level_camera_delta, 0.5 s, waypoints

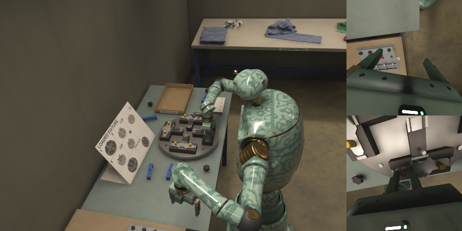R 100 1215 1367, 0 100 0, 24 0 97, 28. L -48 1081 774, 0 100 0, 83 0 -56, 110. Base. Camera 2126, -6 61 79, 100 9 0

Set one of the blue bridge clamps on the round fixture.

R501447569499477500514 L500500500 B500500500
